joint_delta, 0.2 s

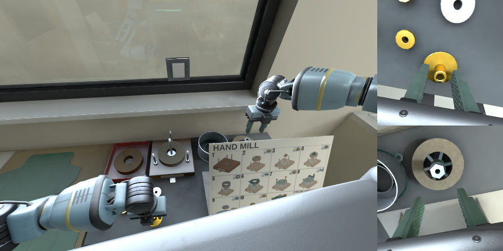R joints 111 56 -120 89 -83 70 -143, 481 -395 962, -2 -1 -100, -11 -99 1, 51. L joints 61 28 -90 118 51 -90 83, 274 76 829, 0 0 -100, -12 -99 0, 34. Torso joints 508. Base. Head -12 45. Camera 105 -17 1436, 69 -15 -71, -21 -98 0

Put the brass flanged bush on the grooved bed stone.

L497499498496496504498500 B500500500 E500500
